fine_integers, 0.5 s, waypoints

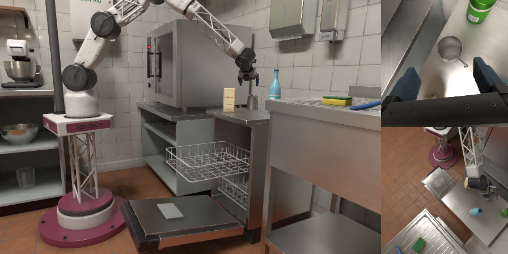R 855 -597 901, 61 25 -75, 38 -93 -1, 94. Camera -487 -1584 951, 64 74 -20, 76 -65 1
85513,-59714,90097,-27617,-5346,-10405,9400

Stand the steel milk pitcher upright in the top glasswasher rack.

91204,-59236,86701,-27652,-5826,-10060,9400
